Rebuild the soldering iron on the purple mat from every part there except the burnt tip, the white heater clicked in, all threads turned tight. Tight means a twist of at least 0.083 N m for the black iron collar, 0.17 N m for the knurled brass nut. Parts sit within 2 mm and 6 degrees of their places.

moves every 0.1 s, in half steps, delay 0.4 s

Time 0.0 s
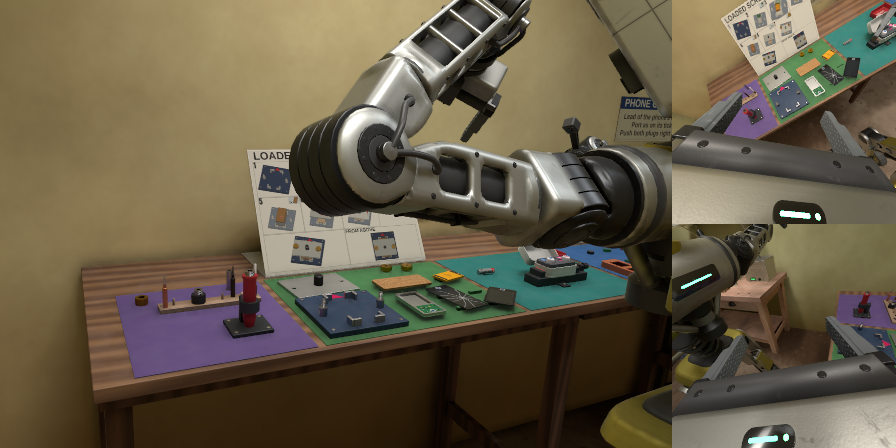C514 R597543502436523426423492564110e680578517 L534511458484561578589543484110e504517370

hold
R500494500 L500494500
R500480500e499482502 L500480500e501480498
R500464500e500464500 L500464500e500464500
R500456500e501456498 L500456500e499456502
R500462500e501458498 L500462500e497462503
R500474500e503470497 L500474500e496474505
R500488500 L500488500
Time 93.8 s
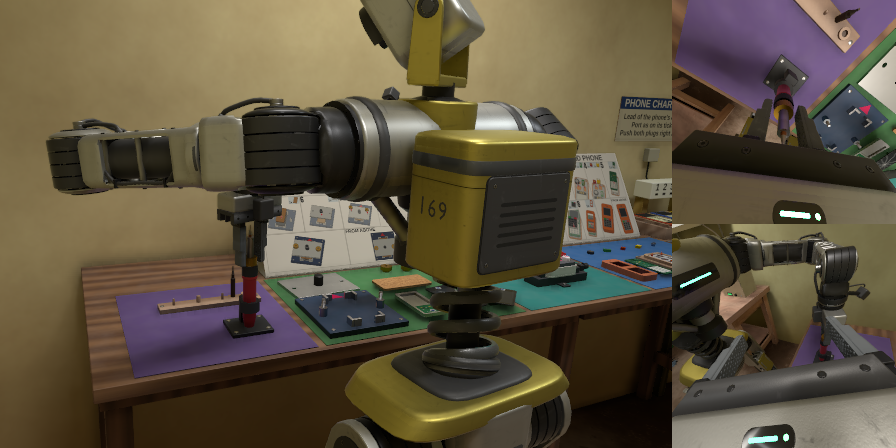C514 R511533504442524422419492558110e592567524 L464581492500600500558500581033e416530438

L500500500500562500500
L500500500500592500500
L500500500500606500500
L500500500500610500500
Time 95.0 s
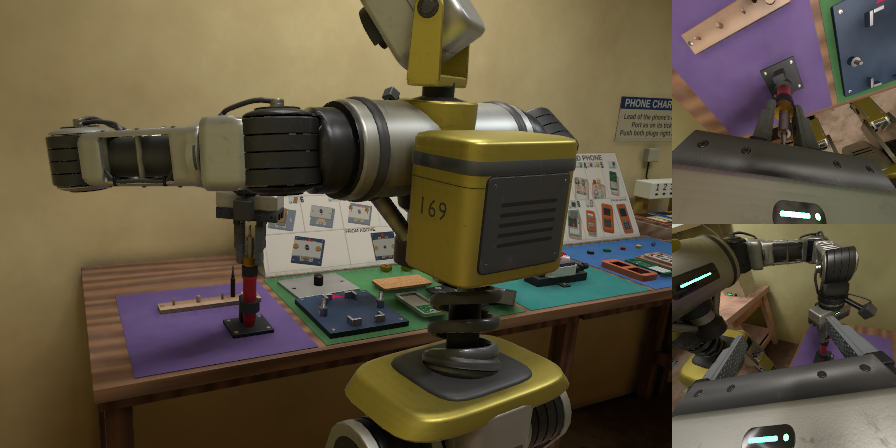C514 R511533504442523422419492558110e592567524 L464581492500600500596500472024e416529438

L500500500500610500500
L499500502500610500500
L499500502500610500500
L499500502502608501500
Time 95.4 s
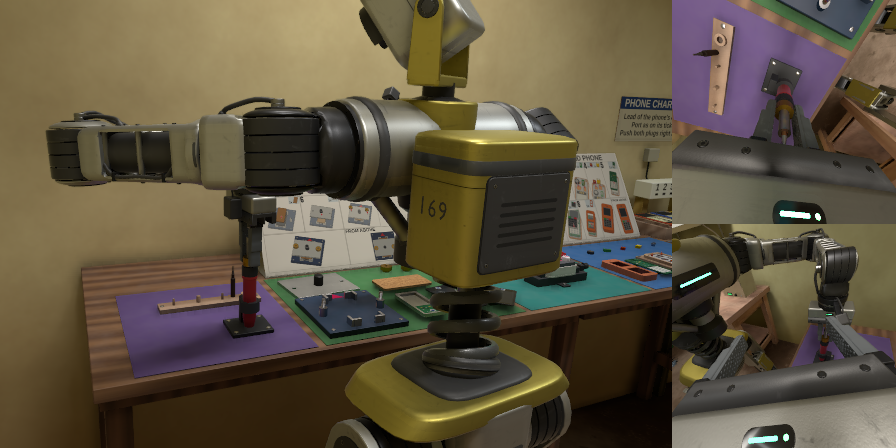C514 R511533504442523422419492558110e592567524 L464581492500600500547500412024e416527439

L499500502500608500500
L499500502500610500500e498492499
L499500502500614500500
L500500500500614500500
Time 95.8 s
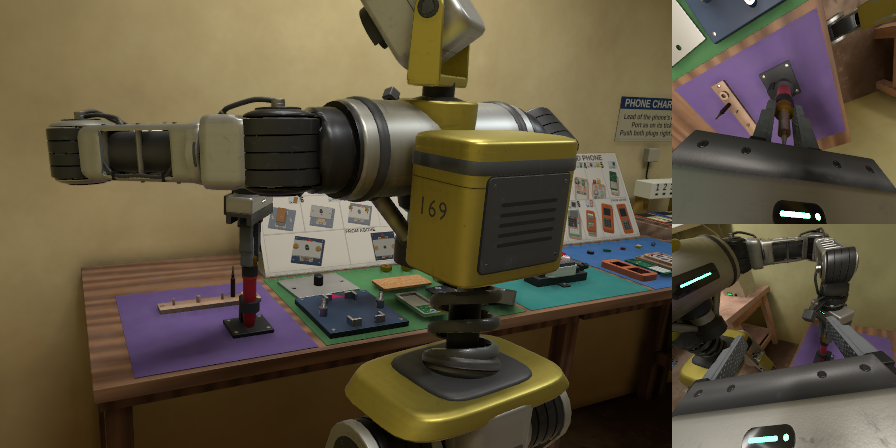C514 R511533504442524422419492558110e592567524 L464581492500600500469500405024e416527439

L501500498500612500500
L501500498500612500500
L500500500500612500500
L500500500500604500500
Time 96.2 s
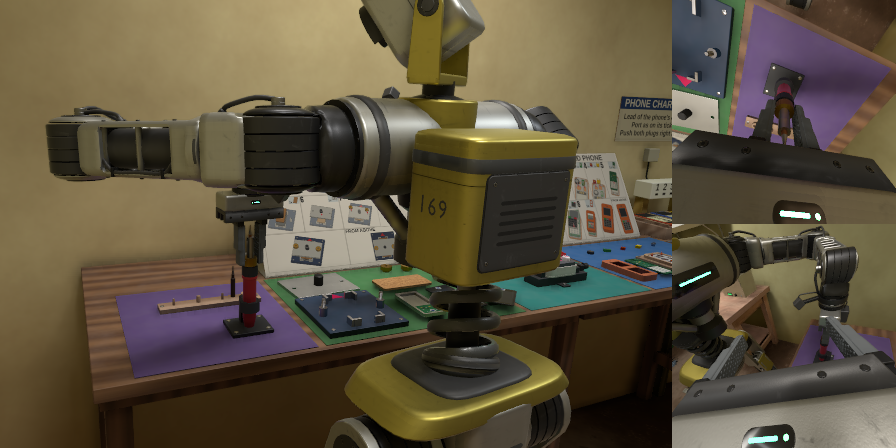C514 R511533504442523422419492558110e592567524 L464581492500600500410500455024e416525439

L500500500500568500500
L500500500500528500500
hold
hold
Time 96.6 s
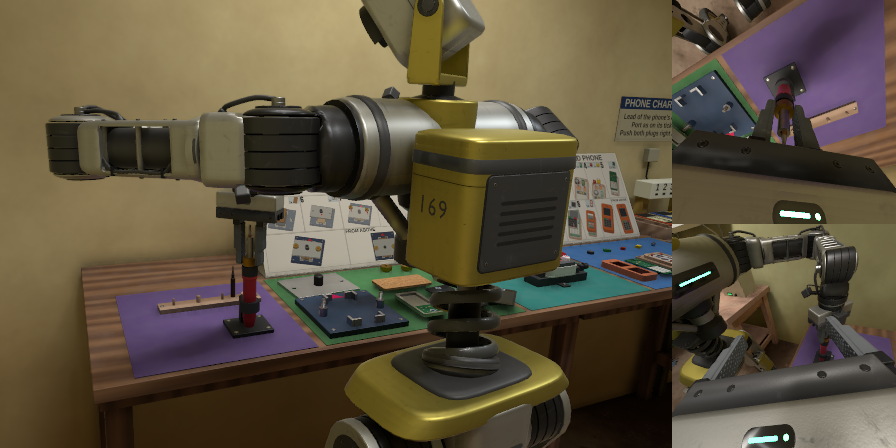C514 R511533504442523422419492558110e592567524 L464581492500600500405500532025e416525439

L500500500500500500510
L500500500500500500509
hold
hold
L500500500500498500500
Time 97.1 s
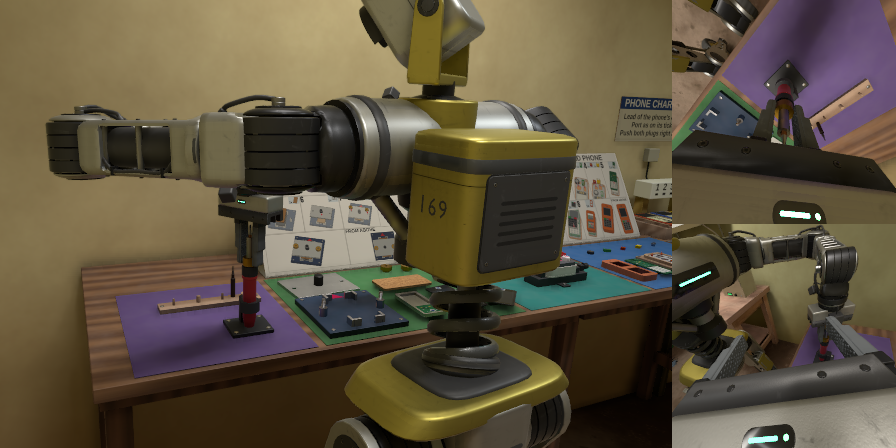C514 R511533504442524422419492558110e592567524 L464581492500600500414500551024e416525439

L500500500500488500500e498494499
L500500500500472500500
L500500500500444500500
L500500500500420500500
L500500500500410500500
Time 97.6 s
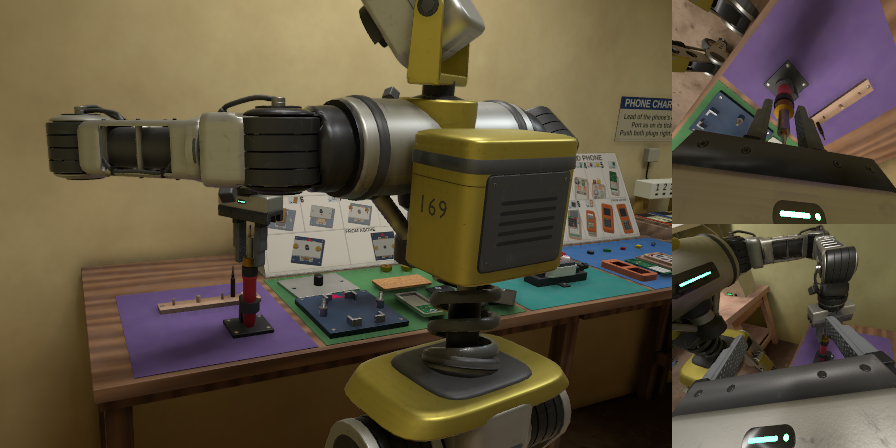C514 R511533504442524422419492558110e592567524 L464581492500600500414500551033e416525439

L500500500500408500500
L500500500500408500500
L500500500500408500500e498500499
L500500500500408500500
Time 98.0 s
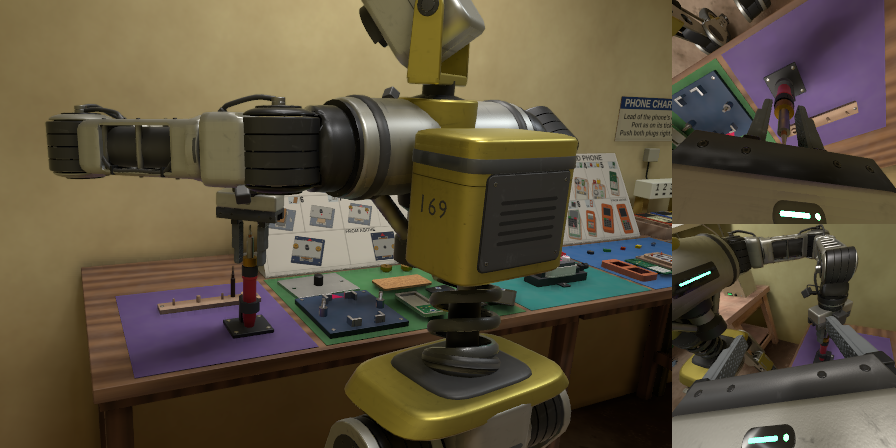C514 R511533504442523422419492558110e593567524 L464581492500600500401500515033e416525439

L500500500500412500500
L500500500500434500500
L500500500500460500467
L500500500500492500500
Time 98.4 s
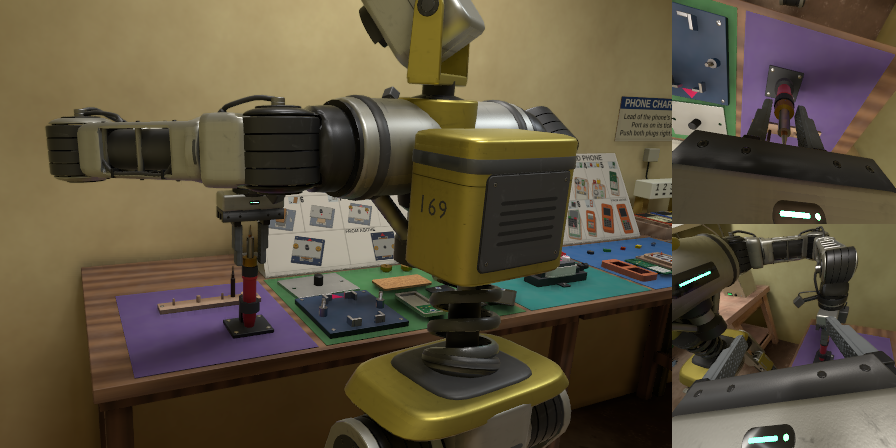C514 R511533504442524422419492558110e592567524 L464582492500600500414500450033e416526439

L500500500500522500500
L500500500500558500500
L500500500500588500500
L500500500500602500500e498490499
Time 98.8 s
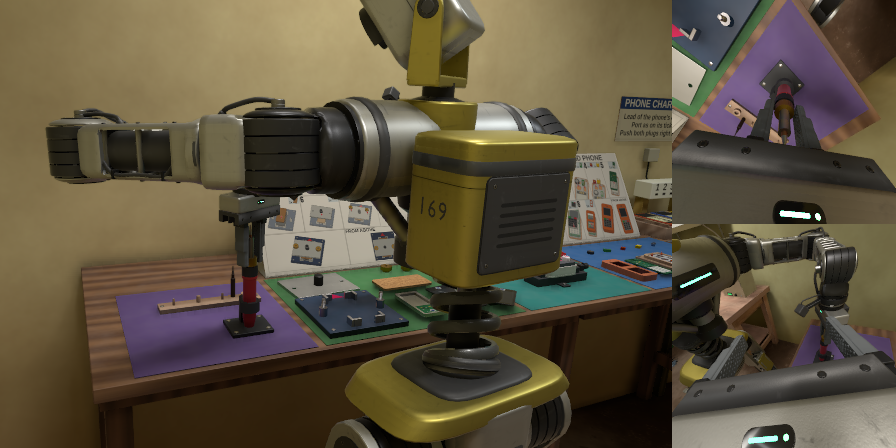C514 R511533504442524422419492558110e592567525 L464581492500600500447500415023e416526439

L500500500500604500500
L500500500500602500500
L500500500500604500500
L500502500500602500500
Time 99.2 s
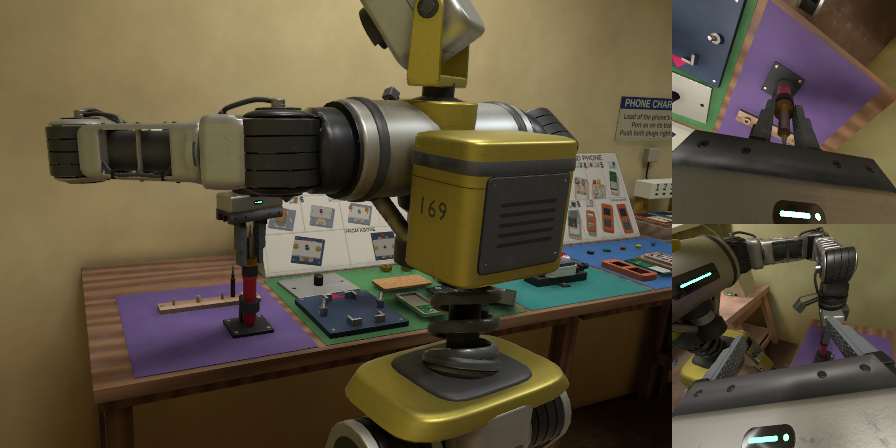C514 R511533504442523422419492558110e592567525 L464581492500600500421500439025e416526438

L500502500500596500500
L500500500500564500500
hold
hold
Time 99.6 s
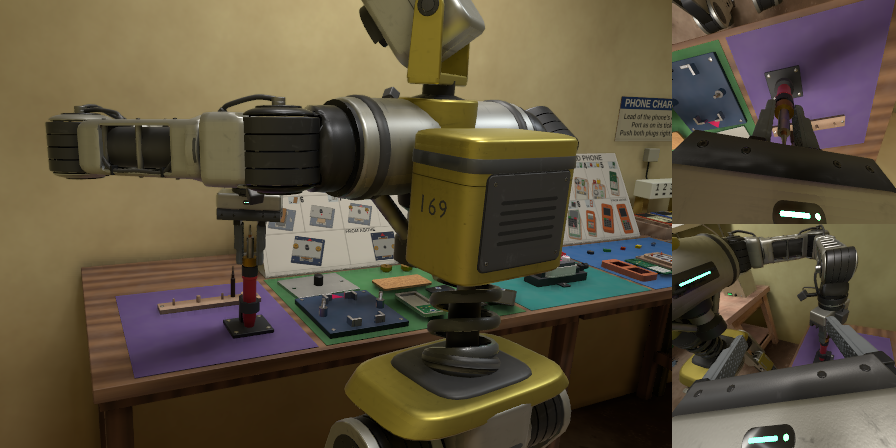C514 R511533504442523422419492558110e593567524 L464581492500600500400500509024e416525438

hold
L500500500500502500519
hold
hold
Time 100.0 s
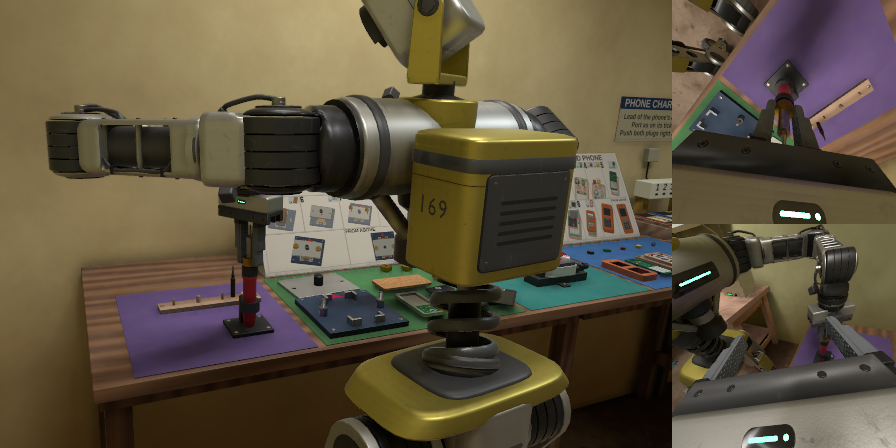C514 R511533504442523422419492558110e593567524 L464582492500600500414500551024e416524439

hold
hold
hold
L500500500500462500500
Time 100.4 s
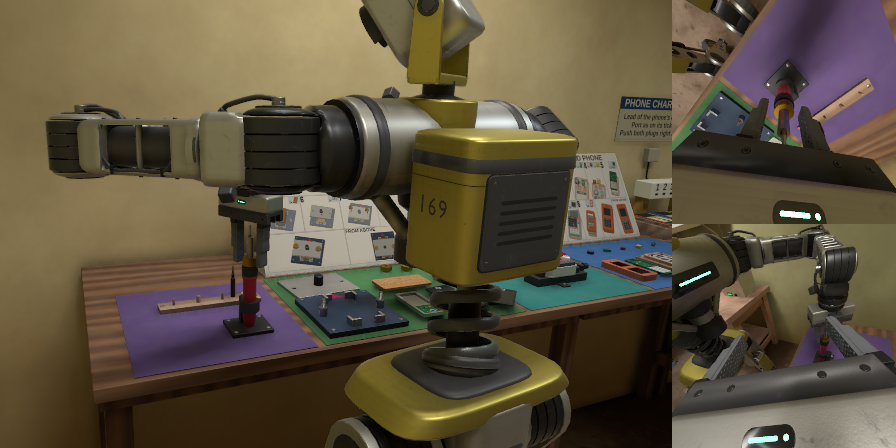C514 R511533504442524422419492558110e593567524 L464582492500600500415500552043e416524439

L500500500500424500500
L500500500500410500500
L500500500500410500500e498500499
L500500500500410500500
L500500500500414500500
L500500500500446500500
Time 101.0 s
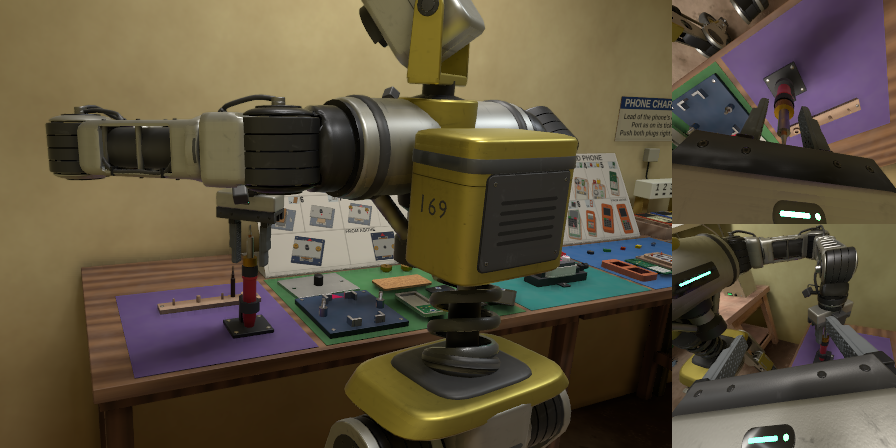C514 R511533504442523422419492558110e593567524 L464582492500600500402500519043e416525439

L500500500500480500500
hold
L500500500500500500460
L500500500500500500460
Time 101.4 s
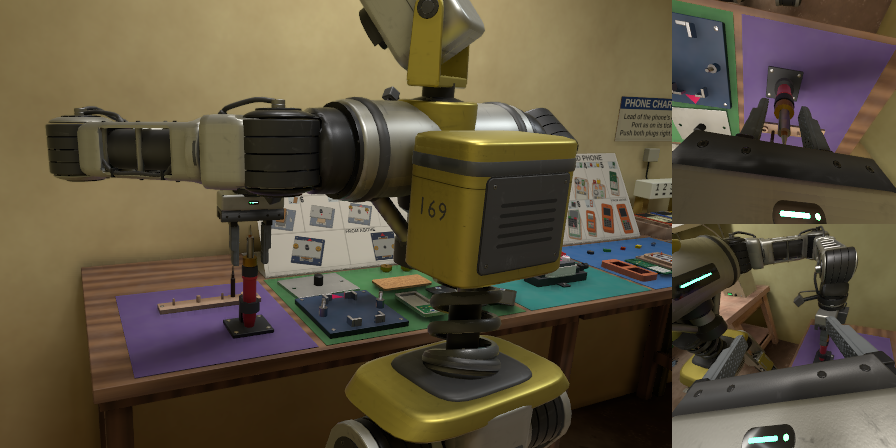C514 R511533504442524422419492558110e592567525 L464582492500600500409500458043e416525439

L500500500500500500460
hold
L500500500500508500500
L500500500500538500500
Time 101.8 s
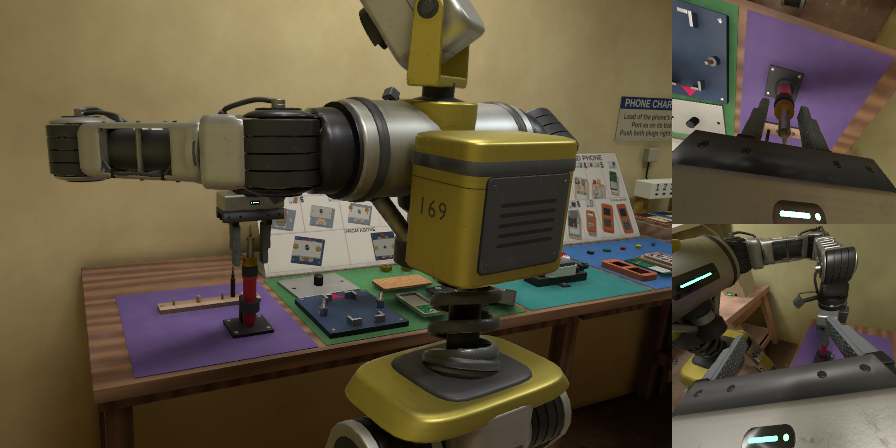C514 R511533504442524422419492558110e592567525 L464582492500600500411500455026e416526439

L500500500500572500500
L500500500500590500500
L500500500500592500500e498490499
L500500500500592500500
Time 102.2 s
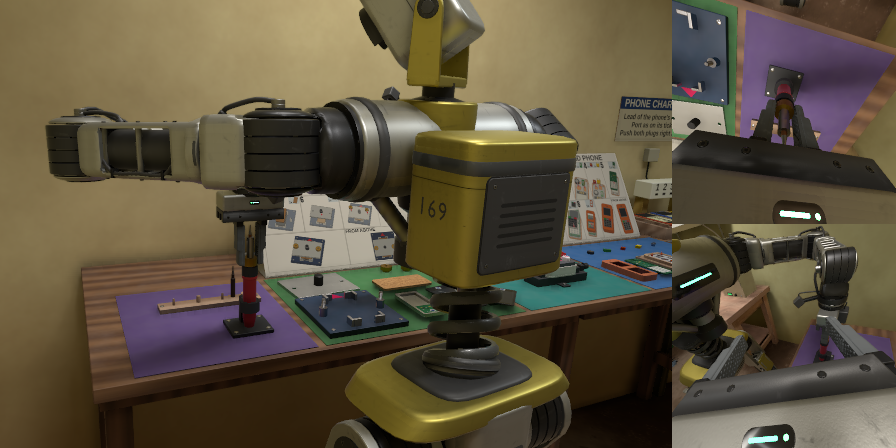C514 R511533504442523422419492558110e592567525 L464581492500600500409500459024e416526439

L500500500500588500500
L500500500500558500500
hold
L500500500500504500500
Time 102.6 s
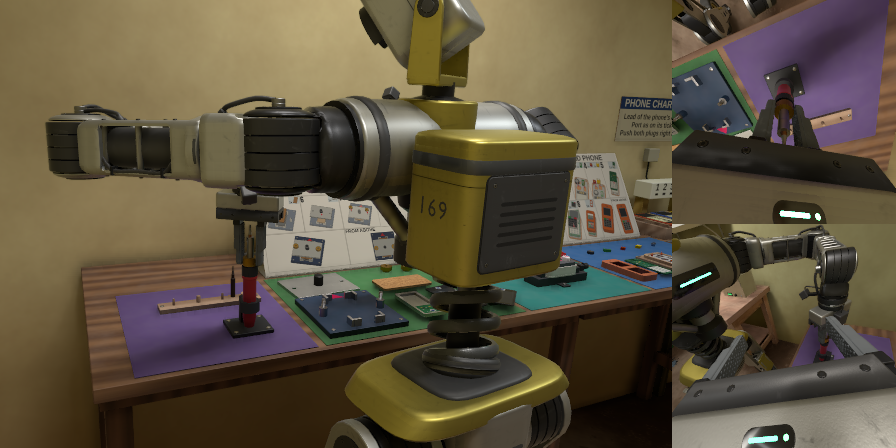C514 R511533504442523422419492558110e592567524 L464581492500600500402500519025e416525439

hold
L500500500500502500519
hold
hold
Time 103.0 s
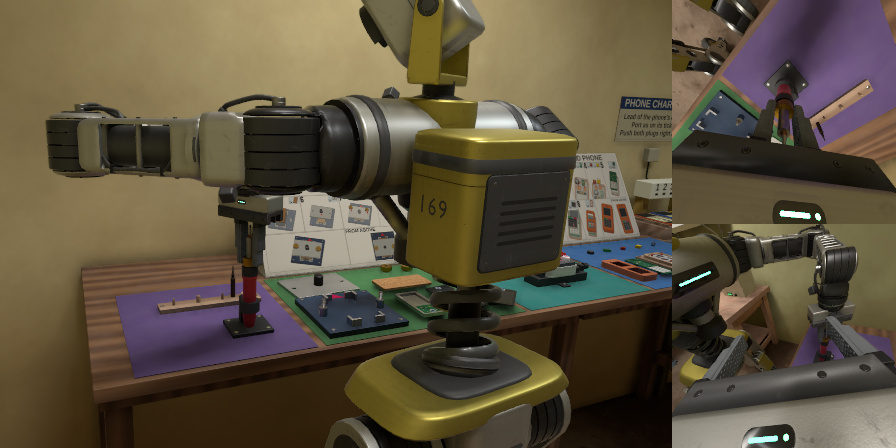C514 R511533504442523422419492558110e593567524 L464582492500600500414500551024e416524439

hold
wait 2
L500478500500492500540
L500452500500482500540
L500424500500472500540
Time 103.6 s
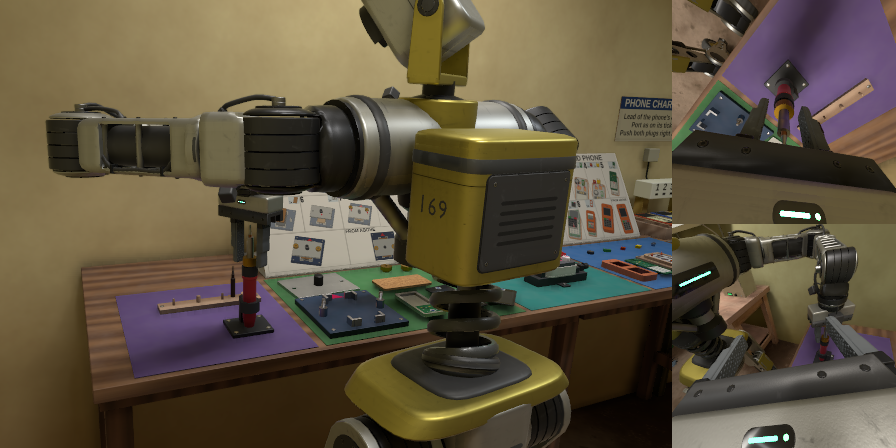C514 R511533504442524422419492558110e593567524 L464582492500600500414500551043e416524439

L497408500500466500527
L484402500500464500500
L469410497500462500500
L449436495500466500500
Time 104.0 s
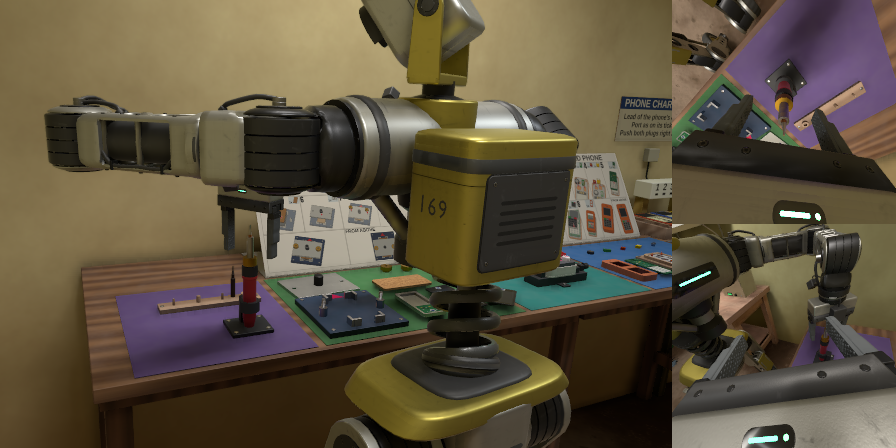C514 R511533504442523422419492558110e592567524 L464575492500600500410500544083e415522439

L436462495500472500500
L443480496497478500500e490490468
L463488497499486502500e496490480
L483494498500494500500
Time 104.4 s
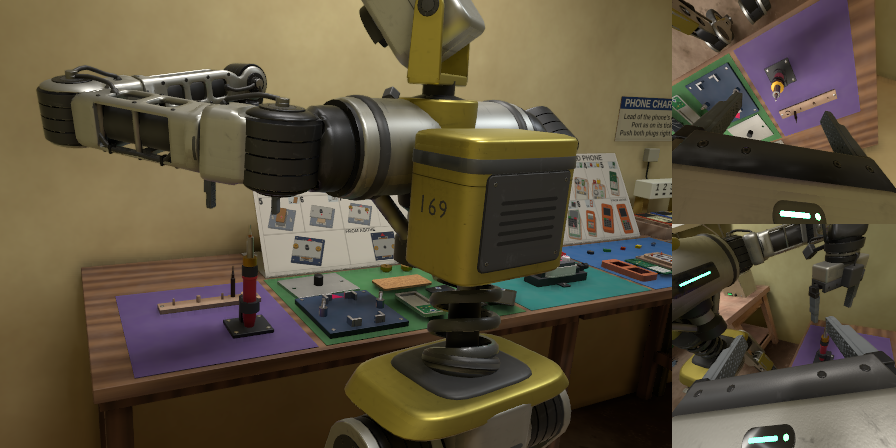C514 R511533504442523422419492558110e593567524 L459555492500600501402500518110e415513437

L494498500500498500500
hold
hold
hold
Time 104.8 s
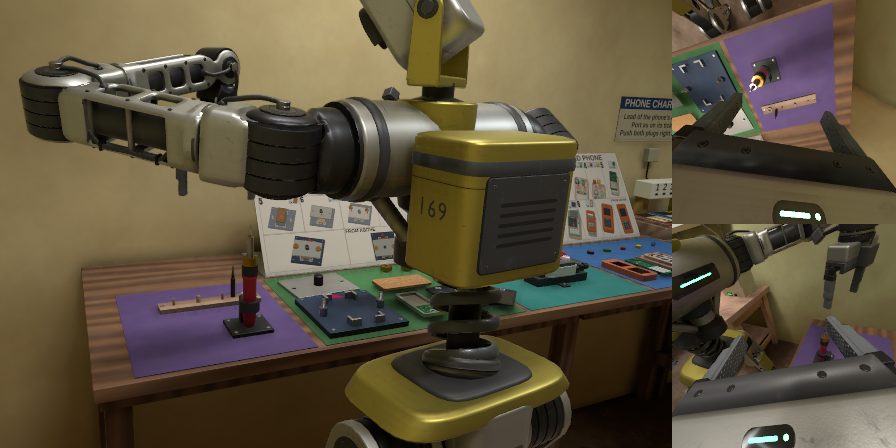C514 R511533504442523422419492558110e592567524 L449551491500600500400500504110e413511430

hold
hold
hold
hold
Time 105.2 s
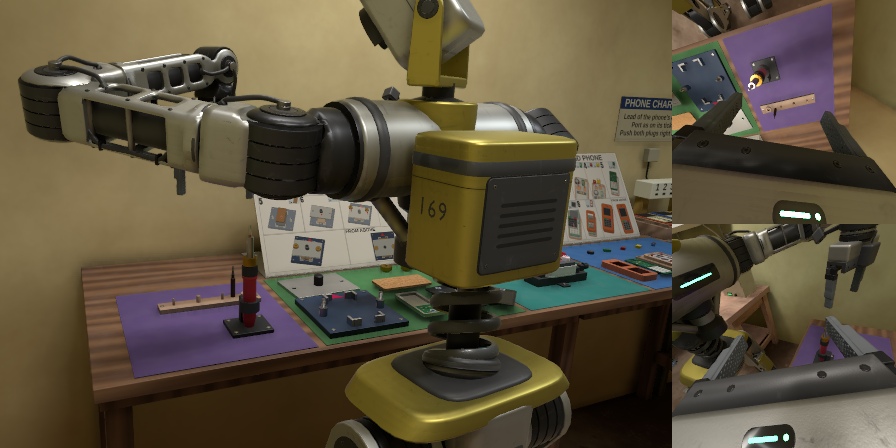C514 R511533504442523422419492558110e592567525 L449551491500600500400500504110e413511430

hold
hold
hold
hold
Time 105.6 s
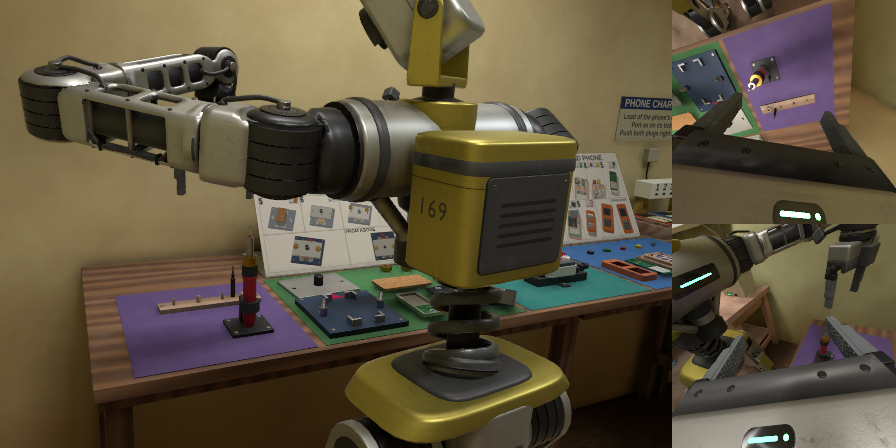C514 R511533504442523422419492558110e592567525 L449551491500600500400500504110e413511430

hold
hold
hold
hold
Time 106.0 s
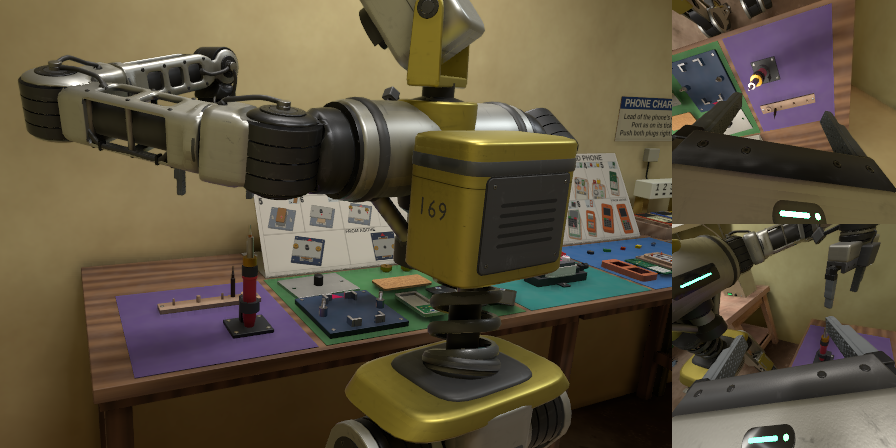C514 R511533504442523422419492558110e592567525 L449551491500600500400500504110e413511430

done
